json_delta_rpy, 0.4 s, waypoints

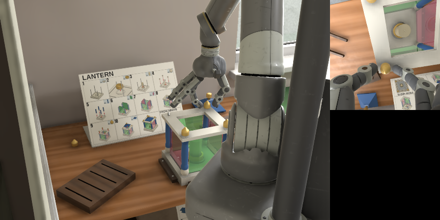R 352 -381 204, 0 0 -100, 79 61 0, 32, tips 0 -28 176, 30 125 157, 0 27 178, -30 125 157. Base. Camera -166 780 793, 46 -77 -44, -86 -51 -1

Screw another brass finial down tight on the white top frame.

{"arm": {"position": {"x": 0.1, "y": -2.2, "z": -0.1}, "rotation": {"roll": 0.0, "pitch": 0.0, "yaw": 48.0}, "thumb": {"thumb_x": 0.0, "thumb_y": 0.3, "thumb_z": -0.1}, "index": {"index_x": 0.0, "index_y": -0.3, "index_z": -0.4}, "middle": {"middle_x": 0.0, "middle_y": -0.3, "middle_z": -0.1}, "ring": {"ring_x": 0.0, "ring_y": 0.1, "ring_z": -0.1}}}
